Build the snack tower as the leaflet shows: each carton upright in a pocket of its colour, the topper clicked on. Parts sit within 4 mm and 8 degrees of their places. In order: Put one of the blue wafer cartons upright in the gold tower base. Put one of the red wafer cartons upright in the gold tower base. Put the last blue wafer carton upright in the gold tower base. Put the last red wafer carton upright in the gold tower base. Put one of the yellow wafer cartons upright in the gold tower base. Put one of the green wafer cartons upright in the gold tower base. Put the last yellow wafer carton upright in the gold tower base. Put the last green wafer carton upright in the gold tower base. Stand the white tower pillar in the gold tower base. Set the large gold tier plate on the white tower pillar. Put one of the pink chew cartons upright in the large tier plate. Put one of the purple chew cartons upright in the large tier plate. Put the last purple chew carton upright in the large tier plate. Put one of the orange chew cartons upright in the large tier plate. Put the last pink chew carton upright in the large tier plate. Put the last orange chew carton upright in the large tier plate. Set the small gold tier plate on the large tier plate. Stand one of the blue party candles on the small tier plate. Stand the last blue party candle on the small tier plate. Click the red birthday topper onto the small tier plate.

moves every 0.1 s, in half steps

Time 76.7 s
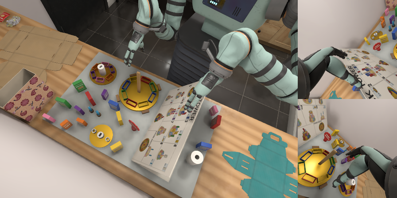C564 R494648372500600500441500420081t513490603i518589604m503590605e535661426 L548627313500600500559500580081t513510603i518411604m503410605e628607307

R501498502 L501496502
hold
Li501500500
R499496502 Lm501500500
Li502500500m502500500
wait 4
Li500501500
L501490502500502500500t500494501i500509501m500506500
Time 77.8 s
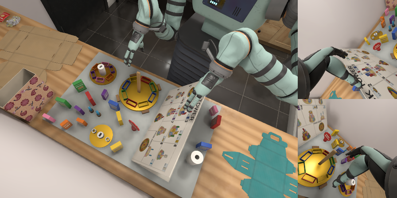C564 R493648372500600500441500420081t513490603i518589604m503590605e535661426 L548627313500600500559500580081t513510603i520412604m505410605e628607307

L505482503498506499500t500489501i500514501m500512500
L516482502497522497500t500488501i500513500m500512500
L527490501495538495500t500488500i500512500m500512500
L535502499493550494500t500489500i500512500m500512500
L540514498491558494500t500488500i500505500m500512500e556548515
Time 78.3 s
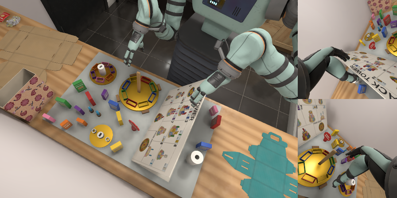C564 R493648372500600500441500420081t513490603i518589604m503590605e535661426 L552625313503600497575500566055t513496605i520429605m505426605e635609308

L540518498489562495500t500495500i500505500m500505500e557552519
L540518496487564495500t500496500m500505500e557544521
L540518496487564495500t500501500i501500500m500501500e554538522
L538518496488564497500t500491499i500504500m500505499
L537520493488564499500t500498500i500501500m500501500
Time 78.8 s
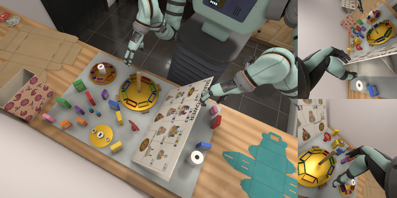C564 R494648372500600500441500420081t513490603i518589604m503590605e535661426 L564631311501599484600500507038t513487605i520436605m505436605e651621314

L536520491487566501500t500493499i499504499m500504499
L534518488487566503500t500501500i500499500m500499500e529528522
L533518486487564503500e519526522
L529520483486564505500e512520516
L524518477488564505500e504512509
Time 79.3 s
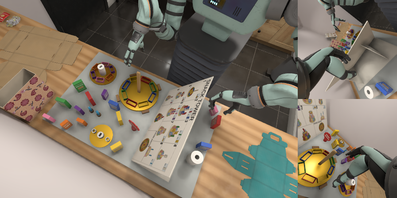C564 R494648372500600500441500420081t513490603i518589604m503590605e535661426 L573637307485596476585501447035t513484604i520437605m505437605e659628320

L519518474490564508500t500501500e493508502
L516518469490566508500e485500496
L512522464492564508500e474496489
L506524460493562511500
L504530460493560511500
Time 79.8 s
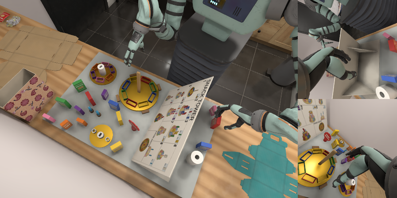C564 R494648372500600500441500420081t513490603i518589604m503590605e535661426 L576643298466593484545501411036t513485604i520437605m505436605e654628318

L504538462496560509500
L505550464496556509500
L505560464496552509500
L504574470498544508500
L502584476498536506500
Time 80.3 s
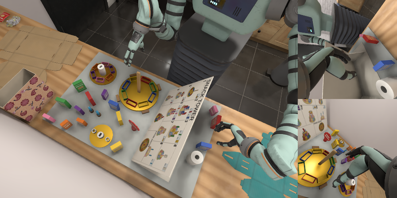C564 R494648372500600500441500420081t513490603i518589604m503590605e535661426 L577659287452587506489501401036t513485604i520437605m505436605e640626315

L500586485497524503500
L500580494498514501500
L502564499
L502544501497502497500
L501524502
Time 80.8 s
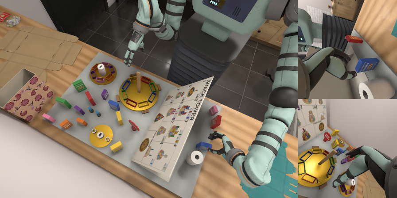C564 R494648372500600500441500420081t513490603i518589604m503590605e535661426 L577679285451586513475500403036t513485604i520437605m505436605e628629317

L499510502
hold
hold
hold
L501496504
L501498504t500497500i500503500m500502500
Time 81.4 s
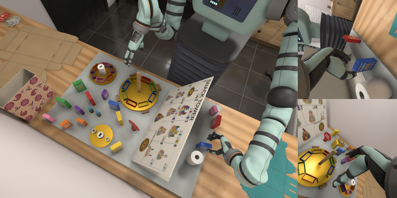C564 R494648372500600500441500420081t513490603i518589604m503590605e535661426 L577681284452587512476500403036t513485604i520437605m505436605e627629317

L497506503t500496500i500502500
L495516505t501485498i499507499m500506499
L497524505502500501500t500497500i500502500m500501500
L499528504t500503500i500499500
L499524504m500499501
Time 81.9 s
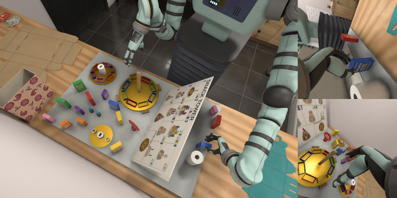C564 R494648372500600500441500420081t513490603i518589604m503590605e535661426 L576687285451586513476501403025t513478604i520441605m505440605e623629318

L501518502498500499500i500499500
hold
hold
hold
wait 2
L501496504
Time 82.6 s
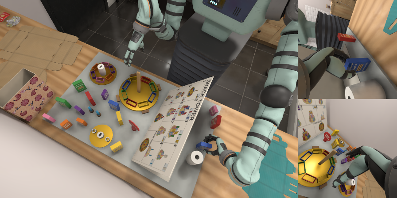C564 R494648372500600500441500420081t513490603i518589604m503590605e535661426 L576689285451587512476500403030t513482604i520440605m505439605e621629318

L500494506
L500492506
hold
hold
Lm500501500
Lt500496500i500504500m500505500
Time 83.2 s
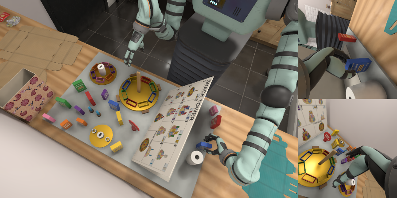C564 R494648372500600500441500420081t513490603i518589604m503590605e535661426 L576689285452587512476500403030t513482604i520440605m505440605e622630318

Lm500505500
Lt500496500i500504500m500505500
Lt500497500i500504500m500505500
Lt500497500i500504500m500505500
Lt500497500i500505500m500505500
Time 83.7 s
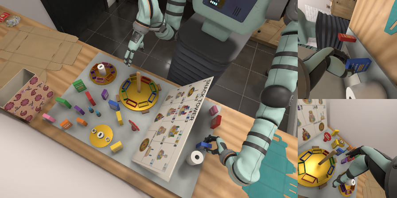C564 R494648372500600500441500420081t513490603i518589604m503590605e535661426 L576689285452587512475500403017t513477604i520446605m505448606e622630318

Lt500497500i500505500m500506500
Lt500502500i500505500m500500499
Lt500498500i500501500m500502499
Lt500492498i500501499m500503498
Lt501487497i499502499m500506498
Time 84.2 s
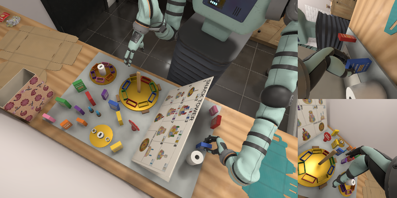C564 R494648372500600500441500420081t513490603i518589604m503590605e535661426 L576689285452587512476500403015t513477604i520449605m505450605e622630318

Lt501487496i499504498
Lt501488497i499506498m499507497
hold
hold
L501488504
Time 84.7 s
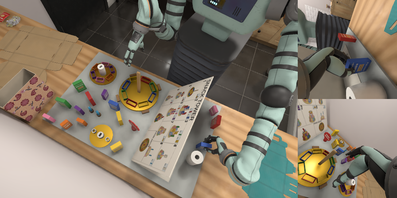C564 R494648372500600500441500420081t513490603i518589604m503590605e535661426 L576689285451587512476500403013t513475604i520449605m505450605e622630318

L501474504
L504450509500496500500
L506426518500492500500
L508410531499486502500e586502496
L511402544501482502500e592496497
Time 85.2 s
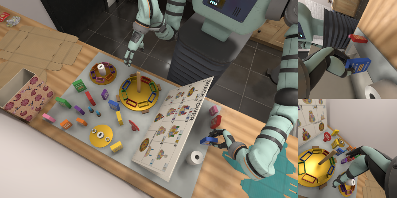C564 R494648372500600500441500420081t513490603i518589604m503590605e535661426 L577671290451587507484499401013t513475604i520449605m505450605e637632318

L513400553502478501500e582494503
L510402556502476501500
L506402557504474501500
L498402553504472501500
L490400545502474501500
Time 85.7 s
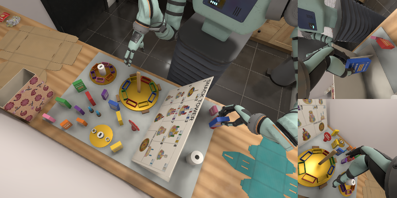C564 R494648372500600500441500420081t513490603i518589604m503590605e535661426 L579645303451587495508499400013t513475604i520449605m505450605e656629319

L481398541502474501500
L469398533501472502500e494470482
L460400527501472502500e479468478
L451402520502474501500e468460471
L446410515502474501500
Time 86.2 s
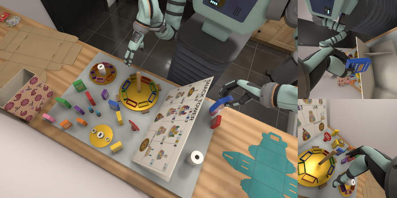C564 R494648372500600500441500420081t513490603i518589604m503590605e535661426 L569619310453587483533500406013t513475604i520449605m505450605e654618313

L445424513501474502500
L449442512499476502500
L464480509499484502500
L480510507499492502500
L491516504499496502500
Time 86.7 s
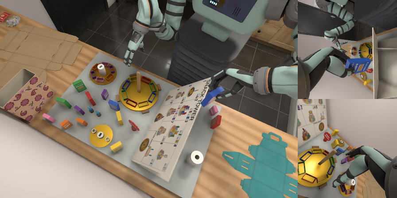C564 R493648372500600500441500420081t513490603i518589604m503590605e535661426 L559612311456587476547500412013t513475604i520449605m505450605e646613310

L497510503
hold
L501498502
hold
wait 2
Re487502509
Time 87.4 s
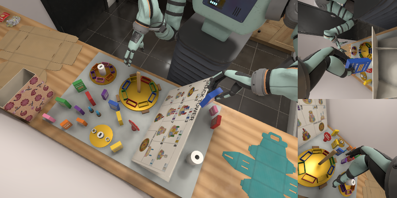C564 R494648372500600500441500420081t513490603i518589604m503590605e535661426 L559614311456586476548500412013t513475604i520449605m505450605e646615310

Re479502515
hold
Lt500488497
hold
hold
